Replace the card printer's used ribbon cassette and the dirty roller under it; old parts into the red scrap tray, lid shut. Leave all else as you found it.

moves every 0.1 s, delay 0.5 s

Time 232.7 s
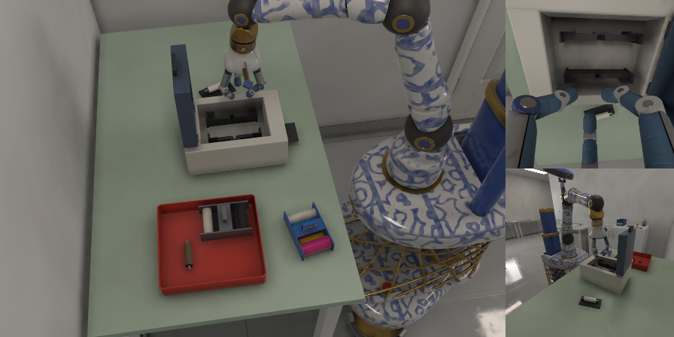C555 R486743485491600503408491538034t500475646i522513647m478513647e567671462

R483524528500517499500
R488528520499518499500
R491530515499518499500
R494531510499518499500
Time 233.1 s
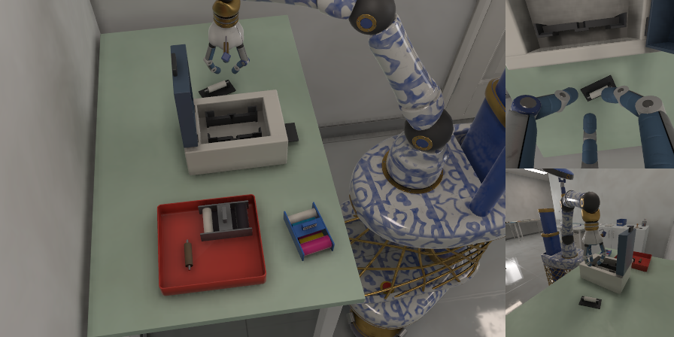C555 R477744504494600503413493549034t500475646i522513647m478513647e556679471

R496530505499517499500
R498524502499514499500
R500517501499509500500
R500509500499504500500
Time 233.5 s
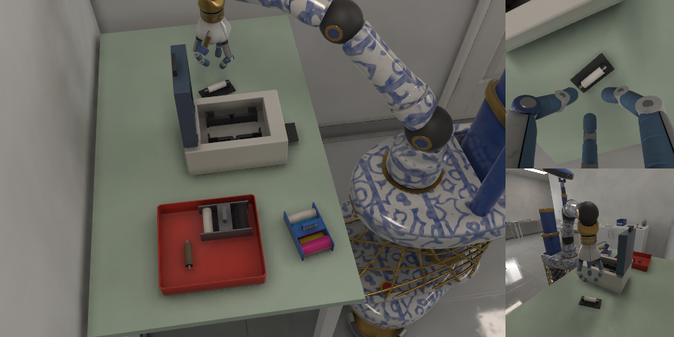C555 R469756518498600502432497573034t500475646i522513647m478513647e543695480

R500502500500501500500
hold
hold
R500508501
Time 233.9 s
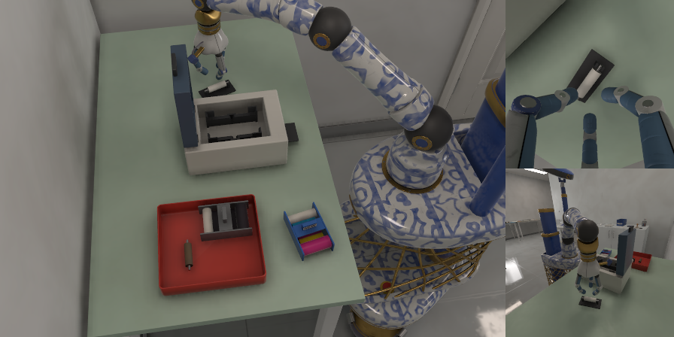C555 R468767520500600500449500586034t500475646i522513647m478513647e540699481

R500517502500501500500
R500520502
R500518501t500502501i497498500m502498500
R500514501t500502500i496498499m504498499
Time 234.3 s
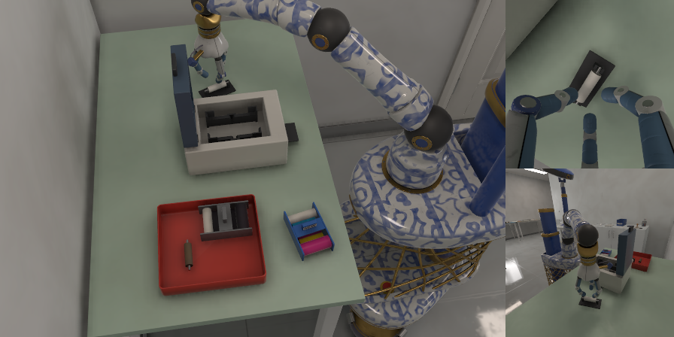C555 R468769520500600500452500588034t500475646i522513647m478513647e539700482

R501510500t500506498i491495496m509494496
R500505500t500504500i496498500m504498500
R500502500t500504500i498498501m503498501
Rt500503499i498498499m503498499
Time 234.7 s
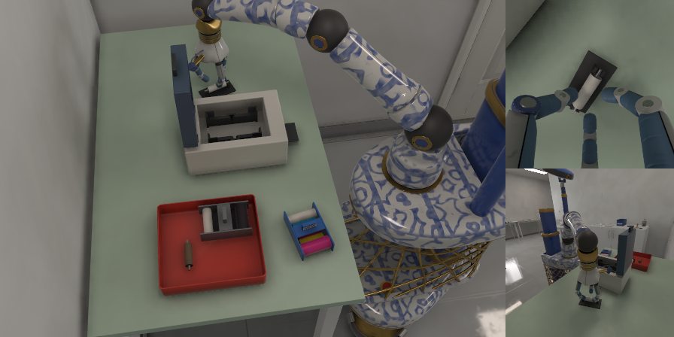C555 R468776521500600500453500588034t500475646i522513647m478513647e538702482

Rt500509496i490494494m510494494
Rt500513493i485491490m516490490
Rm514491491
R500499500t500514494i489491494m511491493
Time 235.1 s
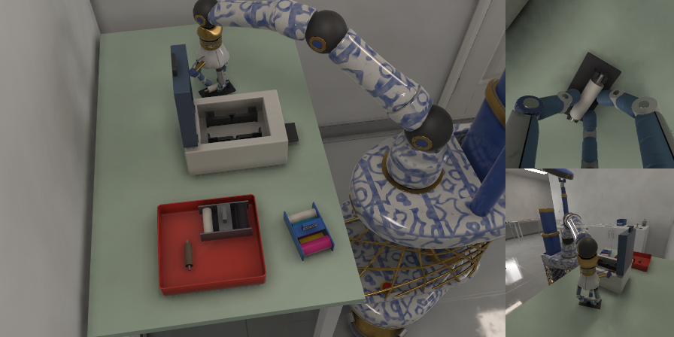C555 R468780521500600500453500588022t500479646i515509645m484509645e538702483

R500492500i492491495
R500483499500498500500
R500472499502491502500
R501462498505483504500
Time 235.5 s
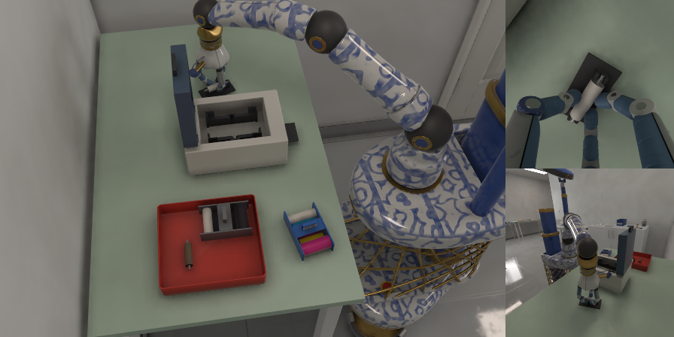C555 R468780521500600500453500588012t500480646i508508642m493508642e538702483

R503454495507476505500
R505451490507472506500
R508456481506470508500
R512466472505471508500
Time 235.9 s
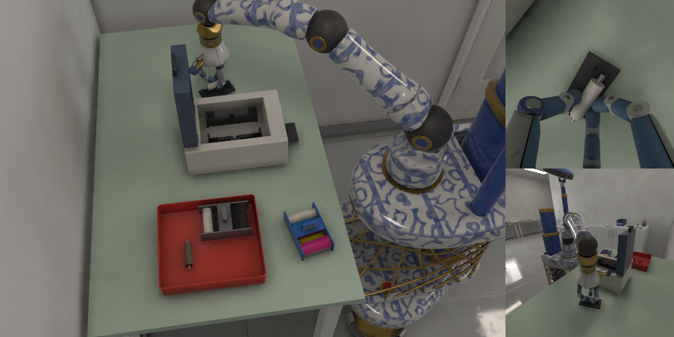C555 R468777521500600500452500588010t500481646i506508642m494508642e539701482

R516482461504475507500
R517495453503478507500
R517499449501478507500
R516500449500478507500
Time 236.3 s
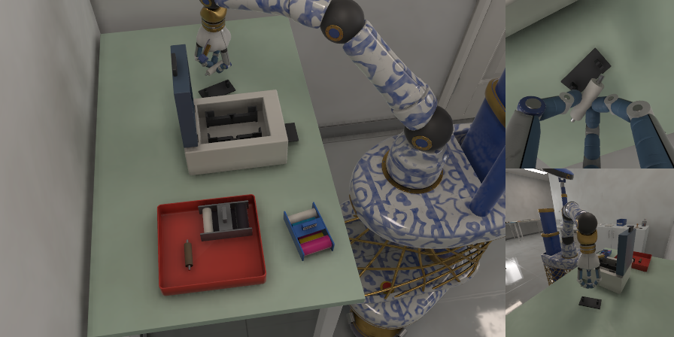C555 R469758519491599508426488566010t500481646i506508642m494508642e547689477

R514501449500479507500
R512504450500480506500
R509515458499483505500
R506525469499487504500
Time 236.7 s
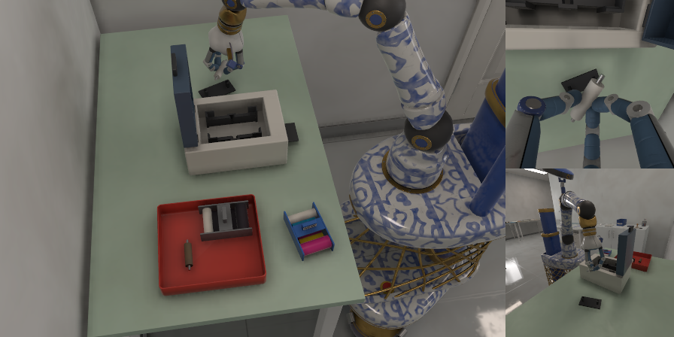C555 R475748499473596508408472527010t500481646i506508642m494508642e569671465

R503527483499492502500
R501523493
R500513498
R501504500
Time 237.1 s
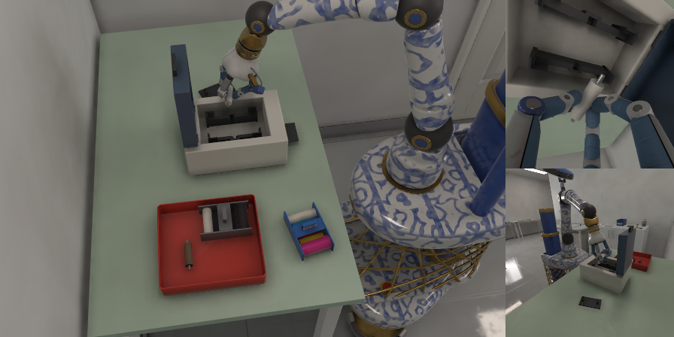C555 R480750477462592499408462496010t500481646i506508642m494508642e580666458

hold
hold
R500504500
R500508500
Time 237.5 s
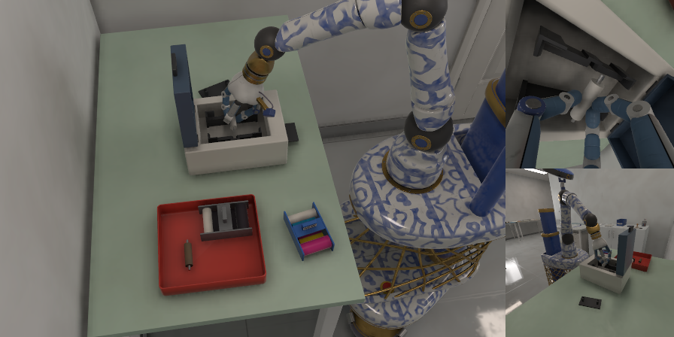C555 R481760470460591495409460488010t500481646i506508642m494508642e578667459

R500509500
R500509500
R500509500
R500509500
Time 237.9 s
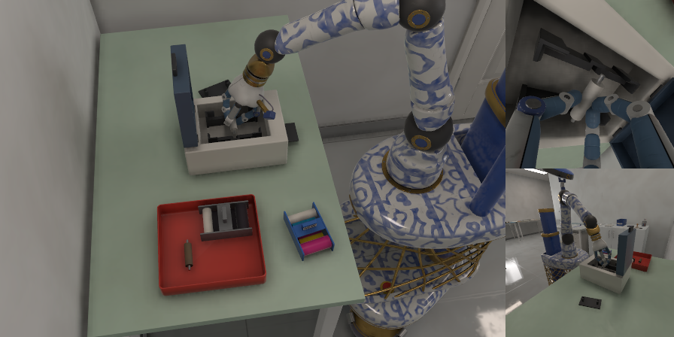C555 R482761470460591495409459488010t500481646i506508642m494508642e578667459

R500507500
R500505500
R500503500
hold
